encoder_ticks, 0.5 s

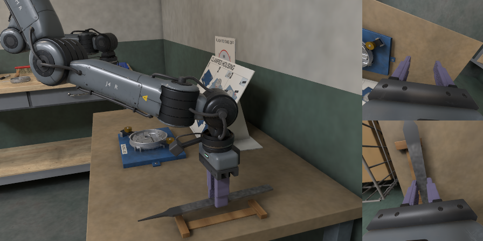R joints 14 13 26 62 -26 -79 -12, 461 -477 47, 0 0 -100, -16 99 0, 24. L joints -36 6 -9 128 -16 -91 40, 213 187 141, 0 0 -100, -22 98 0, 60. Torso joints 678. Base. Camera 300 -1014 431, 15 93 -34, 98 -17 -5
2209,2194,2349,2749,1753,1153,1907,24,1633,2114,1947,3509,1863,1008,2497,60,678,0,0,2048

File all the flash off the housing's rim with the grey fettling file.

2113,2090,2305,2975,1660,1047,1883,1,1633,2115,1947,3508,1863,1008,2498,60,679,0,0,2048
